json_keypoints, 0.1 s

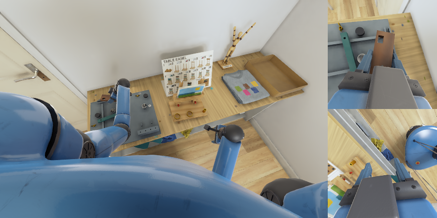R 360 -245 889, 25 -3 -97, -97 2 -25, 66. L 502 511 847, -11 65 -75, 99 15 -1, 55. Base. Camera 95 14 1593, 47 10 -88, 21 -98 0
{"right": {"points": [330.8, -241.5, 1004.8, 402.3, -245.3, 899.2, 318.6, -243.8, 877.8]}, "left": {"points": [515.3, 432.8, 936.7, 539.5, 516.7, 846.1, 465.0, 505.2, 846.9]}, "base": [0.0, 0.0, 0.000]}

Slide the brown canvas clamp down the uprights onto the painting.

{"right": {"points": [330.4, -241.3, 1005.0, 402.0, -245.1, 899.4, 318.3, -243.6, 878.0]}, "left": {"points": [516.0, 400.0, 949.4, 548.0, 478.8, 858.6, 482.4, 479.6, 859.9]}, "base": [0.0, 0.1, 0.000]}
